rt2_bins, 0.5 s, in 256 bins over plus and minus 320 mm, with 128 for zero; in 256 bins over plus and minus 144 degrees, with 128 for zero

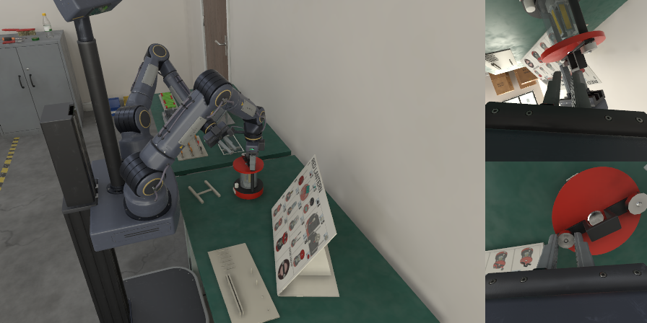R 488 -11 165, 0 1 -100, 40 91 0, 23. L 433 95 189, 45 -79 -42, 87 28 40, 14. Base. Camera 59 -1211 983, 26 81 -53, 95 -31 -1

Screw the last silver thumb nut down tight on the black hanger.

0 127 128 128 128 128 71 218 129 126 126 115 159 140 222 128 128 128
